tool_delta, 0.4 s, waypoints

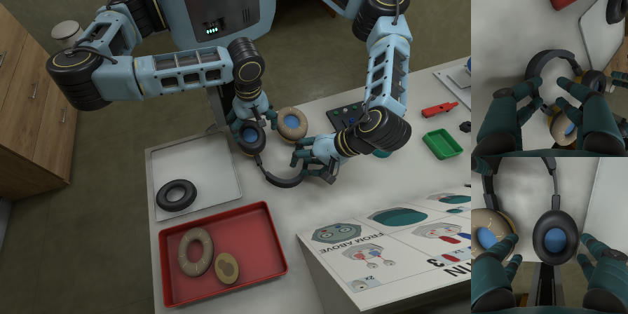R -22 539 400, 0 100 0, -95 0 -31, 91, tips 19 -54 131, 19 54 131, -19 53 131, -19 -53 131. L 99 568 297, -55 82 17, -75 -57 35, 20, tips 19 18 131, 19 -18 131, -19 -18 131, -19 18 131. Base. Camera 626, -11 86 49, 99 13 0

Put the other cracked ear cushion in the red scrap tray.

R503394483500500502501t499500500i500500500m500500500r500500500 L499497505500501500501t500500500i500500500m500477503r500500500 B500500500
